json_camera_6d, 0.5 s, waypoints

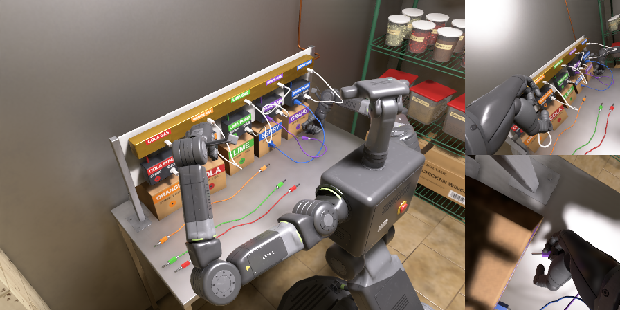R 354 -118 1752, -75 65 10, 45 39 80, 16, tips 17 25 107, 17 68 108, 7 44 74, -10 40 66, -22 39 60. L -54 -27 1042, 25 39 89, 16 89 -44, 18, tips 17 -23 107, 17 -70 107, 6 -43 74, -10 -40 66, -21 -39 60. Base. Camera 1103, -6 -76 -64
{"right": {"position": [0.354, -0.118, 1.752], "rotation": [-0.488, -0.647, 0.586, 0.447, 0.390, 0.805], "gripper": 0.016, "thumb": [0.017, 0.025, 0.107], "index": [0.017, 0.068, 0.108], "middle": [0.007, 0.044, 0.074], "ring": [-0.010, 0.040, 0.066], "little": [-0.022, 0.039, 0.060]}, "left": {"position": [-0.054, -0.027, 1.042], "rotation": [0.954, -0.255, -0.159, 0.164, 0.885, -0.436], "gripper": 0.018, "thumb": [0.017, -0.023, 0.107], "index": [0.017, -0.070, 0.107], "middle": [0.006, -0.043, 0.074], "ring": [-0.010, -0.040, 0.066], "little": [-0.021, -0.039, 0.060]}, "base": [0.000, 0.000, 0.000]}

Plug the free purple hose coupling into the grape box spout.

{"right": {"position": [0.490, -0.045, 1.625], "rotation": [-0.588, -0.647, 0.486, 0.467, 0.218, 0.857], "gripper": 0.019, "thumb": [0.017, 0.023, 0.107], "index": [0.017, 0.070, 0.108], "middle": [0.007, 0.044, 0.074], "ring": [-0.010, 0.040, 0.066], "little": [-0.021, 0.039, 0.059]}, "left": {"position": [-0.053, -0.026, 1.041], "rotation": [0.954, -0.255, -0.159, 0.164, 0.885, -0.435], "gripper": 0.019, "thumb": [0.017, -0.023, 0.106], "index": [0.016, -0.071, 0.107], "middle": [0.006, -0.043, 0.074], "ring": [-0.010, -0.040, 0.066], "little": [-0.021, -0.039, 0.060]}, "base": [0.000, 0.000, 0.000]}
